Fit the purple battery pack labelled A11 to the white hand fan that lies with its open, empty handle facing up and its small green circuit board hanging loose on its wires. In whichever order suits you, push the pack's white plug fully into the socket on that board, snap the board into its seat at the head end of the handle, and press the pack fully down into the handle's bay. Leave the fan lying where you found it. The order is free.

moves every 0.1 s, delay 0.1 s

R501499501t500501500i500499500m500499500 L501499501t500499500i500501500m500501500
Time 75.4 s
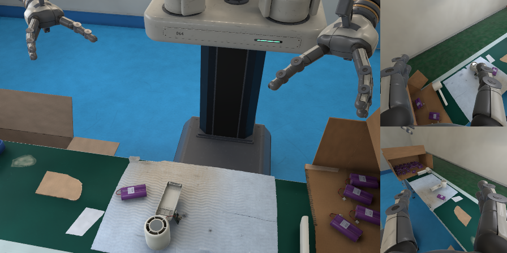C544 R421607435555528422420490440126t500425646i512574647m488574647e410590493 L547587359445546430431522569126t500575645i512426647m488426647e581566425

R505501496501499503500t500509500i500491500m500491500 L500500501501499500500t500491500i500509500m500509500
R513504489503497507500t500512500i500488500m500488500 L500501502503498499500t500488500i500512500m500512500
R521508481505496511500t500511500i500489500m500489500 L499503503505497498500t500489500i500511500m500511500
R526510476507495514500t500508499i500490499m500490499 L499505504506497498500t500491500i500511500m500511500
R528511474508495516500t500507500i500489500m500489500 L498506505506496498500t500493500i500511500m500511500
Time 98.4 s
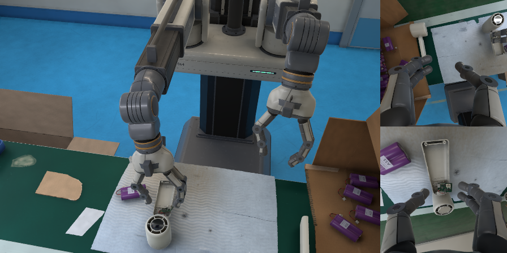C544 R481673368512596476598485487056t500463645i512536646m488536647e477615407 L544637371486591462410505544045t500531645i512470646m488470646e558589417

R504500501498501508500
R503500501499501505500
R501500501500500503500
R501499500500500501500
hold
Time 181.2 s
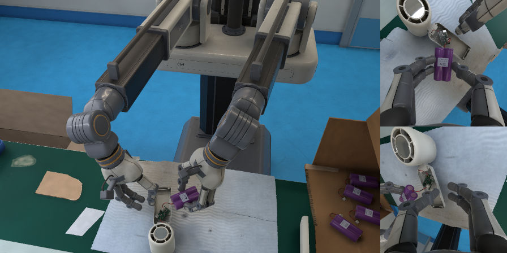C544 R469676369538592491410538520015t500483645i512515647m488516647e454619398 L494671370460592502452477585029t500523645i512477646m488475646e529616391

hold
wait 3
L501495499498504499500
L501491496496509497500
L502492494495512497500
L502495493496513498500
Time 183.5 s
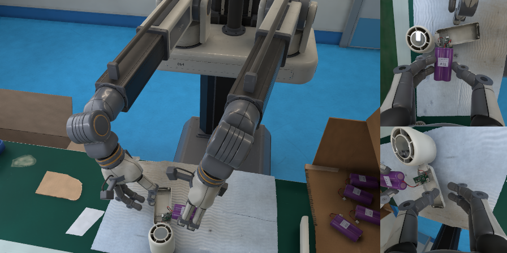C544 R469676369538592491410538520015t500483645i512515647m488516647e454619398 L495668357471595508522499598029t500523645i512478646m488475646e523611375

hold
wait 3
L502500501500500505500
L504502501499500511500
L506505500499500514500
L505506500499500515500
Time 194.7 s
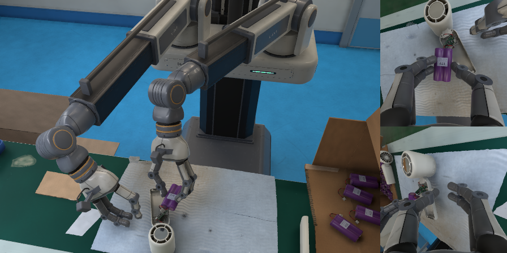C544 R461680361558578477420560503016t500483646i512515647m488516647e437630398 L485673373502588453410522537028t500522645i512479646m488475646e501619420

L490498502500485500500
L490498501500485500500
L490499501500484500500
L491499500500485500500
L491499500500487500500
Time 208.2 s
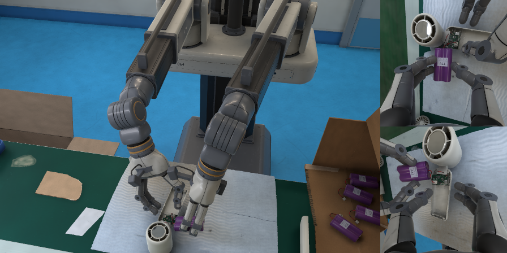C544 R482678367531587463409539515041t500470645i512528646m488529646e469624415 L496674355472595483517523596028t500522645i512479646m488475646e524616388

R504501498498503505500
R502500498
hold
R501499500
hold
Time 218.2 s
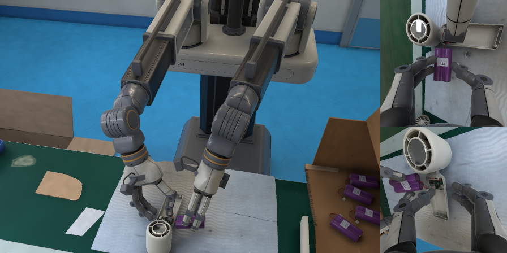C544 R478682365531589465410539520031t500475646i512523647m488523647e466626410 L497676358467587465517542589028t500522645i512479646m488475646e528622401

hold
hold
R500506500
R500507500
hold
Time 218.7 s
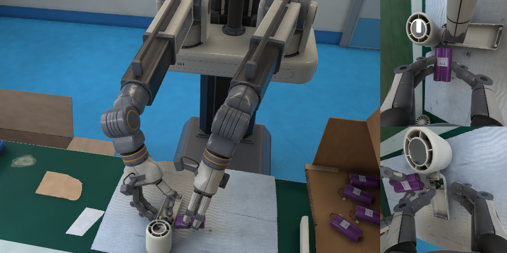C544 R478682365531589465410539520030t500476645i512523647m488523647e466626410 L497676358467587465517542589028t500522645i512479646m488475646e528622401

R500508501
hold
Rt500507499
hold
hold
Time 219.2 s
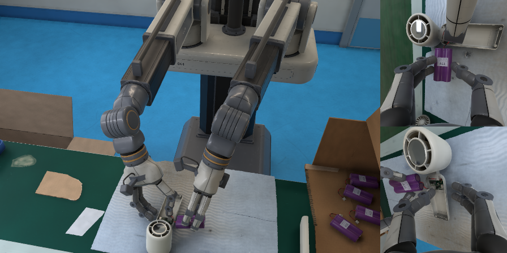C544 R478682365531588465410539520030t500476645i512523647m488523647e465626410 L497676358467587465517543589028t500522645i512479646m488475646e528622401

hold
R499505500
R498503499
R499500499
R499498500 L499499499
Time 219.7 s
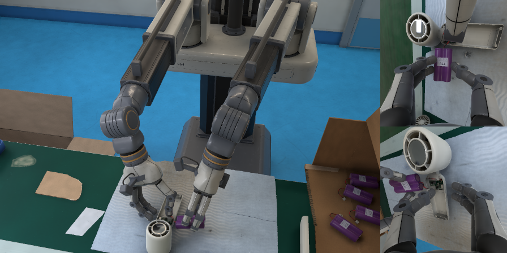C544 R478682365531589465410539520030t500476645i512523647m488523647e465626410 L497676358467587465517542589028t500522645i512479646m488475646e528622401

R500497500 L499497497504500499500
R500496499 L499496495508500498500
R500496497t500503500 L499495494510500498500
R499496497t500502500 L498495494509500498500
R499495497t500501500 L499496494509500498500
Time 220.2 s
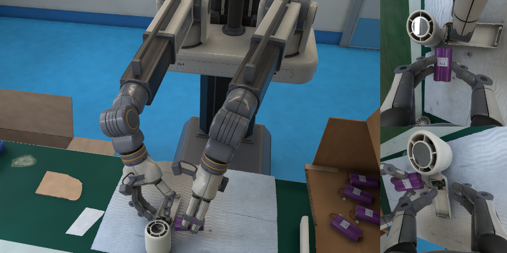C544 R478680364530589466410538520026t500480645i512523647m488523647e466624409 L496675356469591473518534592028t500522645i512479646m488475646e526620395

R498494497t500499500 L499497495508500498500
R497491498500499499500 L500498497505500499500
R494487499499498497500t500498500
R492483495499496496500t500497500
R490482490499495495500t500497500
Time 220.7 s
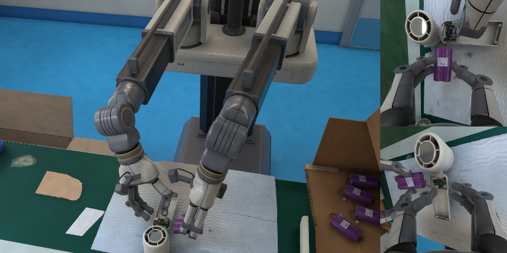C544 R476678363531589467410539519026t500480645i512523647m488523647e463622408 L496674353471594483519523596028t500522645i512479646m488475646e524617386

R489486483498495495500
R489492478498495495500
R491497476499496495500t500499500
R493501477499497496500
R496503484
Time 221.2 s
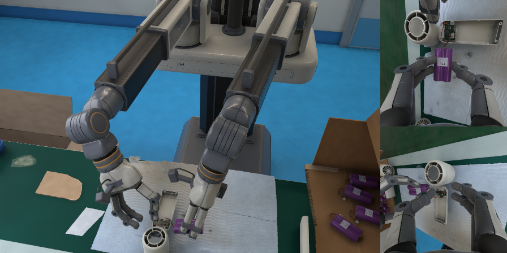C544 R471672353542585468413548510029t500476645i512523647m488523647e453619397 L496674354471594483519523596028t500522645i512479646m488475646e524617387

R497503491
R499501496
hold
hold
hold
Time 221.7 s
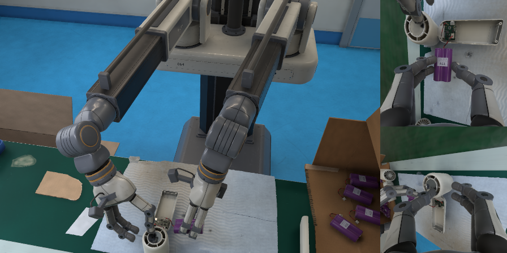C544 R469673348544584468413549509030t500476645i512523647m488523647e450621392 L496674354471594483519523596028t500522645i512479646m488475646e524617387

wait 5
L501498501
hold
hold
L500498501
hold
hold
R501501501
R501503501
R500503501
R500502501
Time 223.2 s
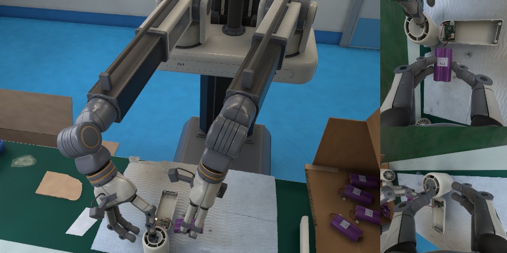C544 R469674348544584467413549509030t500476645i512523647m488523647e450622392 L496674354471594483519523596028t500522645i512479646m488475646e524617387

R500502500500499500500 L501497500
L501496500
R501501501t500502500 L501495500
L500494500
L500494500
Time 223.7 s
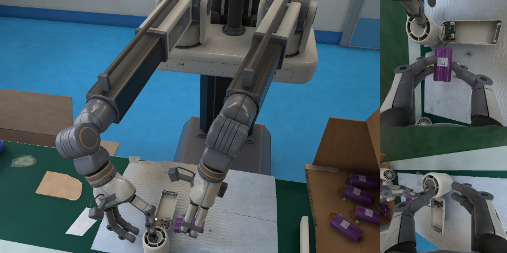C544 R469674348545583468414550508031t500475645i512523647m488523647e450622392 L496673353471594483519523596028t500522645i512479646m488475646e524617386

hold
Rt500503500 L501497500
hold
hold
Rt500503500
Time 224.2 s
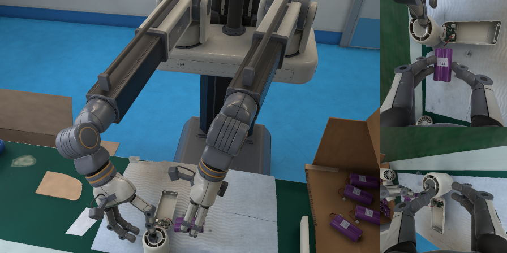C544 R469674348545583468414550508030t500475646i512523647m488523647e450622392 L496672353471594483519523596028t500522645i512479646m488475646e524616386

hold
hold
Rt500503500
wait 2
L500500501
L499502501
R501501501t500504499 L499502501
R501499501 L499501501
R501496502 L500500501
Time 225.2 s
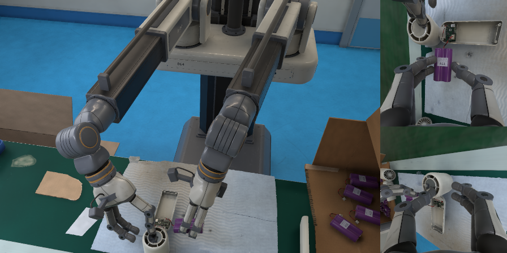C544 R469674348545583468414550508030t500476646i512523647m488523647e450622392 L496673353471594483519523596028t500522645i512479646m488475646e524616386

R501494506500501501500
R502493514501501502500t500501500
R505494521501501504500t500498500
R508499523502502505500t500497500
R511503522502502506500
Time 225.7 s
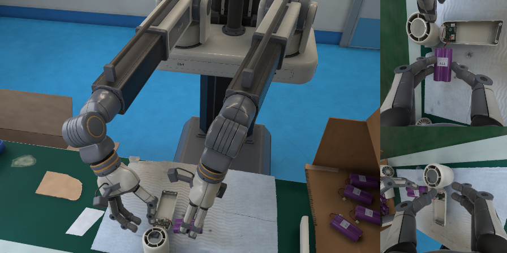C544 R470672354541585468412546510028t500478645i512523647m488523647e452619396 L496674353471594483519523596028t500522645i512479646m488475646e524617386

R511507517502502506500
R510510511502502505500
R507510505502502504500
R504507502
R502503501
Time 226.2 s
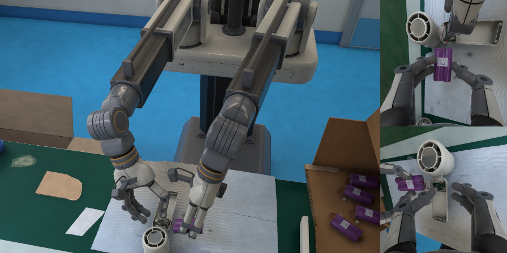C544 R475677360532590470409538515030t500476645i512523647m488523647e462621403 L496674353471594483519523596028t500522645i512479646m488475646e524617386

hold
hold
hold
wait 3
R500502500
R500505500
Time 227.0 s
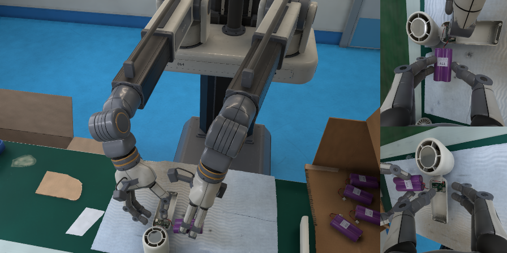C544 R475678360532590470409538515030t500476645i512523647m488523647e462622403 L496674353471594483519523596028t500522645i512479646m488475646e524617386

R500505502 L500500503496500500500
R500504503 L501501505492499501500
R501503504 L501501506491500502500
R501503504 L501501506491500502500
R501503504 L501501506491500502500
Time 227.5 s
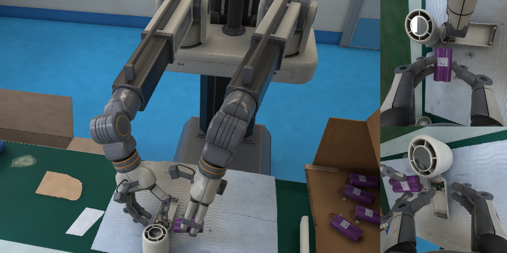C544 R475680361532590470409538515030t500475645i512523647m488523647e462624404 L496674354470592475518531593028t500522645i512479646m488475646e525619392

R501503503 L501501506491500502500
R501503502t500501501
R500503501
R500504500
R500505500t500503500
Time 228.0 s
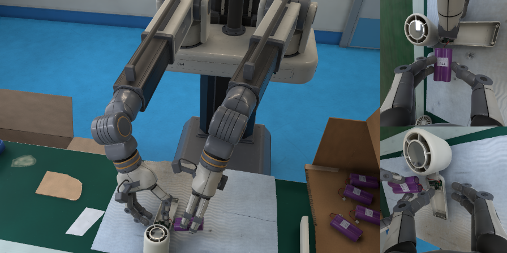C544 R475682362533590470409538515032t500474646i512523647m488523647e462625404 L496675356467588465517542589028t500522645i512479646m488475646e527622400

R500506500t500504499
R500507500t500505499
R501508500
Rt500506499
Rt500507499
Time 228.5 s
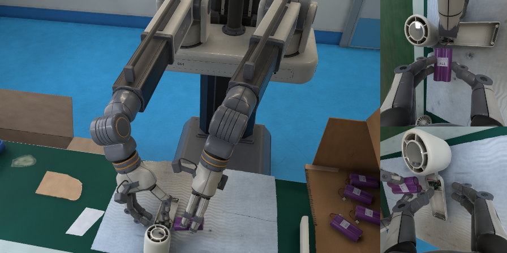C544 R475682361534589469409539515033t500473646i512523647m488523647e462626404 L496675356467588465517542589028t500522645i512479646m488475646e527621400

R500507500
Rt500507499
Rt500508499
hold
hold
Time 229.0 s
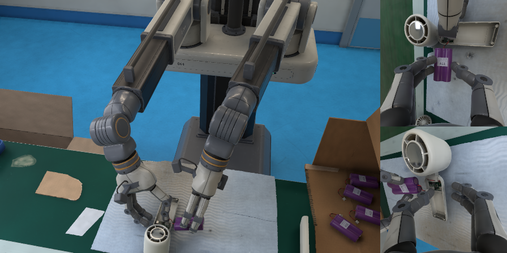C544 R475682361534589469409540515032t500474646i512523647m488523647e461626404 L496675356467588465517542589028t500522645i512479646m488475646e527622400

Rt500509499
hold
Rt500509499 L500499499
Rt500509499
Rt500509499
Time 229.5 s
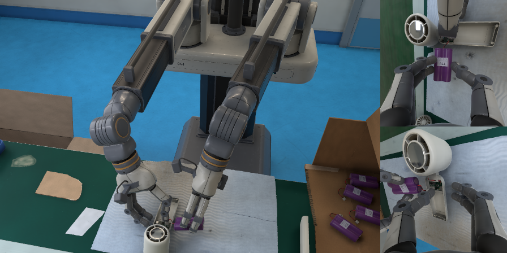C544 R475682361534589469409540514031t500475646i512523647m488523647e461626404 L496675356467588465517542589028t500522645i512479646m488475646e527621399

Rt500510499 L500500500
Rt500510498
hold
R500506500
R500503500
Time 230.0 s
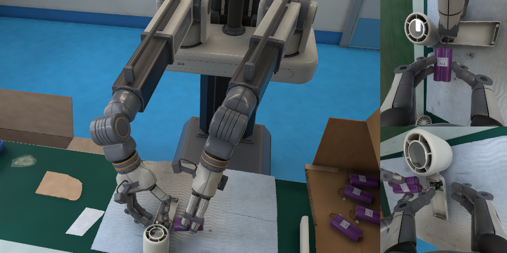C544 R475682361534589469409540514030t500476646i512523647m488523647e461626404 L496675356467588465517542589028t500522645i512479646m488475646e527622399

R500501501
R500499501
R500499501
Rt500505499
Rt500502499
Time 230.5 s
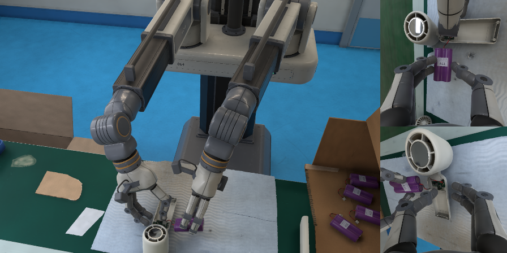C544 R476681361533589470409539515025t500481645i512523647m488523647e462625404 L496676356467588465517542589028t500522645i512479646m488475646e527622399

R500501500
Rt500501500
Rt500499500
hold
Rt500499500
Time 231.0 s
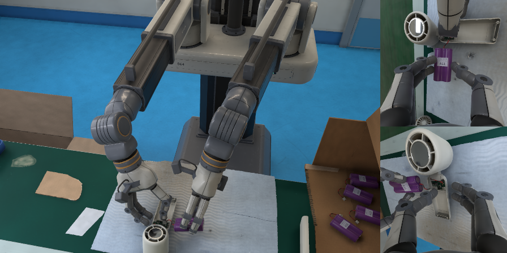C544 R476681361533590470409538515026t500480645i512523647m488523647e462625404 L496676356467588465517542589028t500522645i512479646m488475646e527622399

Rt500499500
Rt500499501
Rt500499501
Rt500499501
hold
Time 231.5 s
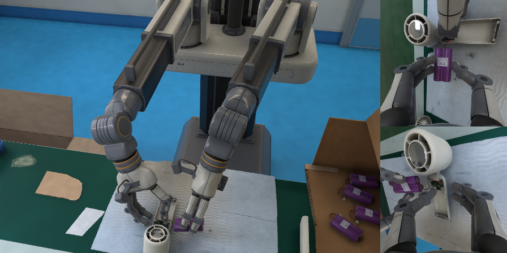C544 R476681361533590470409538515029t500477645i512523647m488523647e462625404 L496676356467588465517542589028t500522645i512479646m488475646e527622399

hold
R501499501
R501497501
R500496500 L500497499502500500500
R500495499 L499495497506499499500
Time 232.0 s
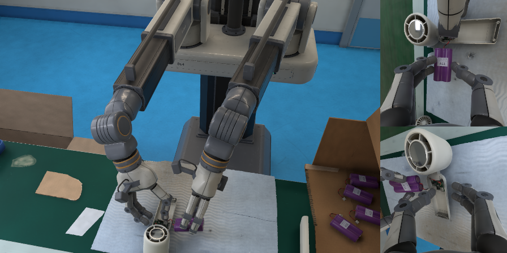C544 R476681362533590470409538515030t500476646i512523647m488523647e462625404 L496676356467588465517542589028t500522645i512479646m488475646e527622399

R500495498t500500499 L499494495508499498500
R500495497 L499494494509500498500
R500494497 L500495494509500499500
R500494497 L499495495509500499500
R498493498501497499500 L500495497507499499500
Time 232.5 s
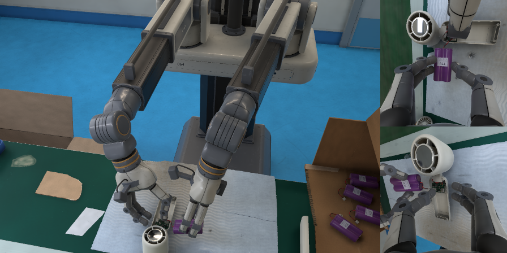C544 R475679360532590470409538515030t500476645i512523647m488523647e462623403 L496674353470593477517529594028t500522645i512479646m488475646e525618389

R495492498503494496500 L500496498
R491493498505491493500
R488496499506489492500 L500497500
R489498499505490493500
R491500499504493495500
